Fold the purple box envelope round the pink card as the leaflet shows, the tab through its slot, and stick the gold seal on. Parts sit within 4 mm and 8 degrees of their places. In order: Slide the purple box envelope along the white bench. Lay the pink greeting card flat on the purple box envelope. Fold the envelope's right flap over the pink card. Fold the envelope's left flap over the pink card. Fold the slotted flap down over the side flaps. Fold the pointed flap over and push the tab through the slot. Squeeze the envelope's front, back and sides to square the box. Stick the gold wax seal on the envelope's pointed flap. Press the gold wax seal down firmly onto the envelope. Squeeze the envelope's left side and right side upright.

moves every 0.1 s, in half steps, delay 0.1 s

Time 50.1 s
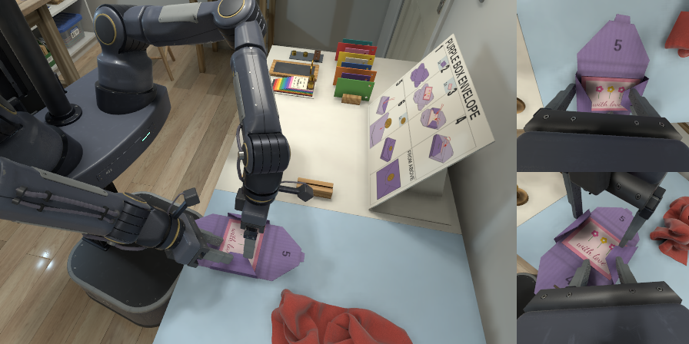C549 R483659332567573512544473415047e409550300 L498657341490599489481487403100e490574421

L499486498510500497500
L499494496509500498500
L495504491507500499500
L497510490507500499500
L497510490504500499500
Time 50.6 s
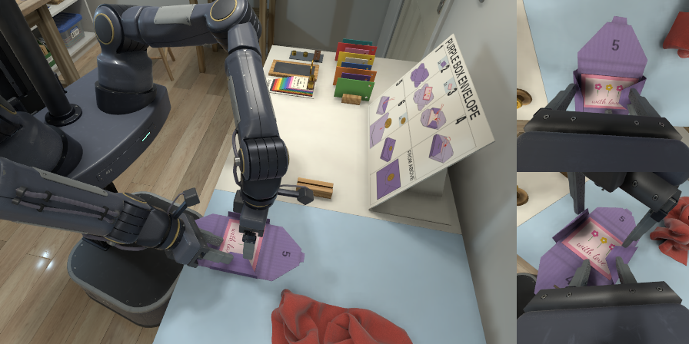C549 R483659332567573512544473415047e409550300 L497655339492600498481497402100e487574413

L498510494504500499500
R498514501 L499510496
R498508501 L500512497502500499500
R498502501 L500510500
R497492500 L500510503
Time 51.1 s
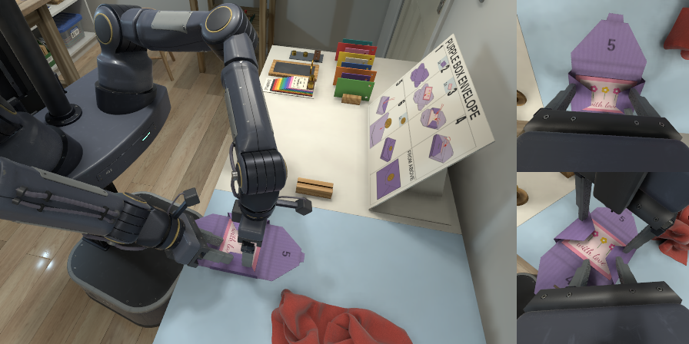C549 R483659332567573512544473415047e409550301 L497658337493600502481500402100e485576410

R496482501 L500512503
R487474500
R479472499
R483482498
hold
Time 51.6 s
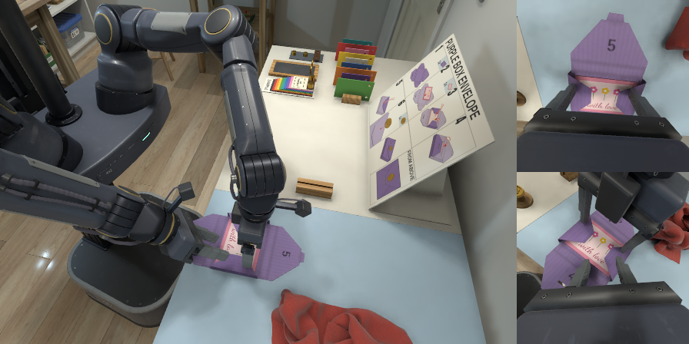C549 R480653332567573511544472415048e405544302 L497659338494600502481501402100e485577409

hold
hold
R483494501500500500460
R461492503500500500460
R438494510507502499460
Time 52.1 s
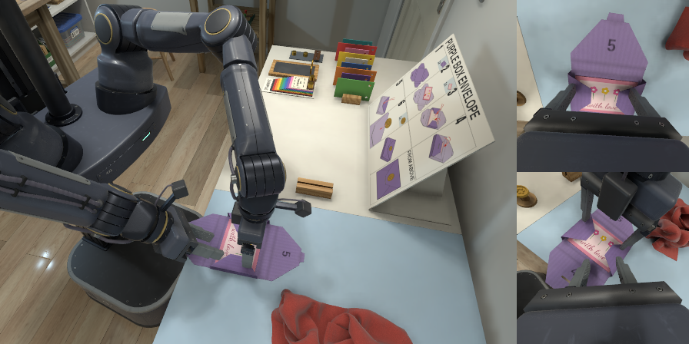C549 R476652332567574511544472415048e402543302 L497659338494600503481501402100e485577409

R424498518516502500500
R419504528526504500460
R421512536533504499470e416554442
R431520542533502499500
R443528541528498500500
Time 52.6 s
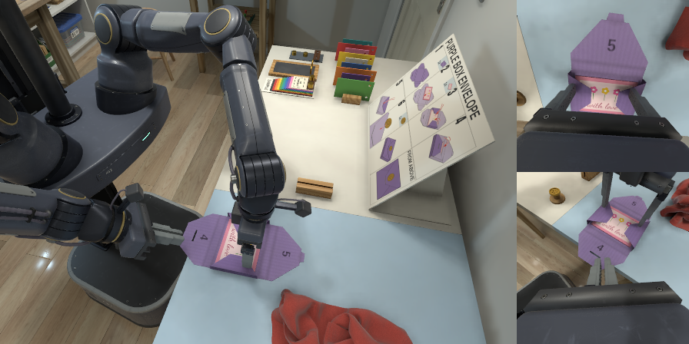C549 R455655339568569525541493409006e382553289 L497659338494600503481501402100e485577409

R468540537519494498500
R494546531509490495500
R509544524503488497500
R514534517502490499500
R520516509
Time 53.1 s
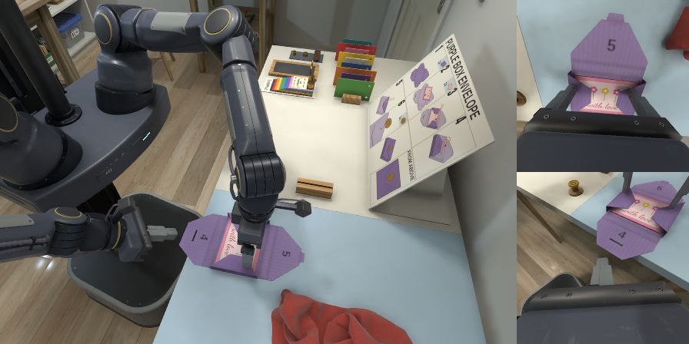C549 R453665346567565537548500412000e378570281 L497659338494600503481501402100e485577409

R521496501499498498500
R514474499
R509458498500500500500
R513454500
R519456498
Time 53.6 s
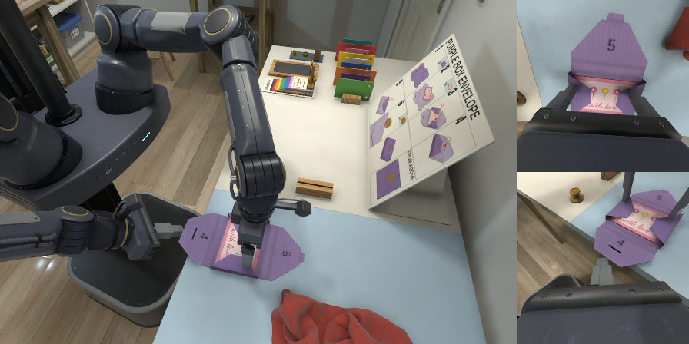C549 R457660346567564538549500413000e380569282 L497659337494600503481501402100e485577409

R524456498
R527460496
R533464493
R538468489
R542476488
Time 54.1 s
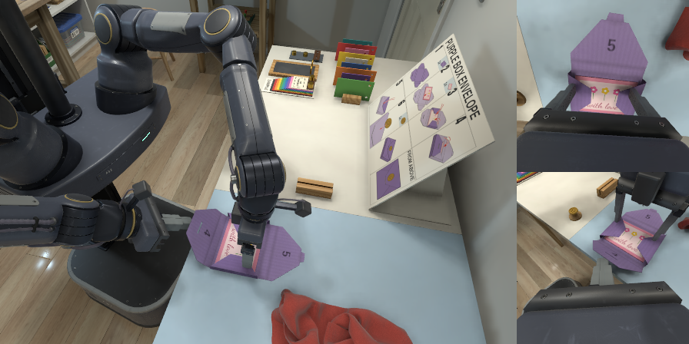C549 R464649344567564538549500413000e381558286 L497659337494600503481501402100e485577409

R544484487
R544498490
R542510491
R536520494
R532524495
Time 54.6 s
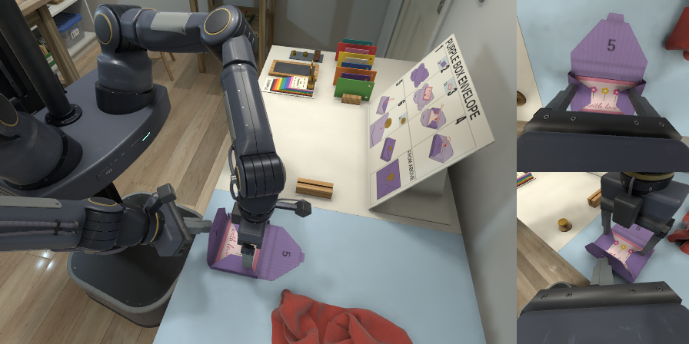C549 R476649341567564538549500413000e387558287 L497659337494600503481501402100e485577409

R523526497
R517526499
R512524498
R510520500
R504518499
